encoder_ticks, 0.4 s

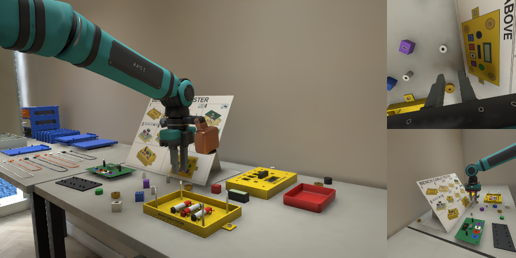R joints -19 3 106 0 71 99, 639 195 54, 0 0 -100, 99 17 0, 25. Camera 160 -493 281, 61 78 -13, 79 -62 -3
1836,2078,3253,2047,2859,3172,25

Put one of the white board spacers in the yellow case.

1791,2082,3248,2047,2860,3217,25
